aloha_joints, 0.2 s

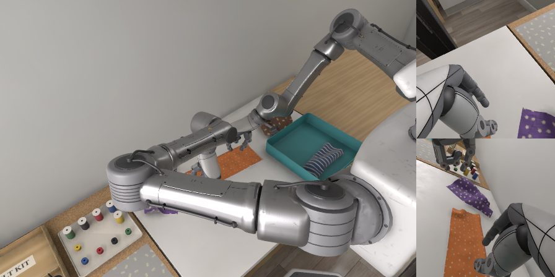R joints 89 43 -124 103 -13 -15 112, 588 -15 913, 7 8 -99, 54 83 11, 14, tips 15 30 135, 16 72 136, 7 47 80, -11 44 71. L joints 73 51 -86 117 87 -88 -92, 538 215 932, 41 25 -87, 90 0 43, 14, tips 15 -29 134, 16 -72 135, 7 -47 80, -11 -44 71. Torso joints 797. Base. Camera -22 549 1783, 58 -41 -70, -62 -79 -5
[1.268, 0.895, -1.500, 2.046, 1.522, -1.537, -1.603, 0.14, 0.015, -0.029, 0.134, 0.016, -0.072, 0.135, 0.007, -0.047, 0.080, -0.011, -0.044, 0.071, 1.547, 0.753, -2.172, 1.805, -0.219, -0.267, 1.948, 0.13, 0.015, 0.030, 0.135, 0.016, 0.072, 0.136, 0.007, 0.047, 0.080, -0.011, 0.044, 0.071, 0.797, 0.000, 0.000, 0.000]

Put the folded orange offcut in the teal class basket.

[1.270, 0.902, -1.493, 2.043, 1.541, -1.540, -1.612, 0.14, 0.015, -0.028, 0.134, 0.016, -0.072, 0.135, 0.007, -0.047, 0.081, -0.011, -0.043, 0.071, 1.559, 0.744, -2.168, 1.766, -0.212, -0.183, 1.927, 0.13, 0.015, 0.030, 0.135, 0.016, 0.073, 0.135, 0.007, 0.047, 0.080, -0.011, 0.044, 0.071, 0.797, 0.000, 0.000, 0.000]
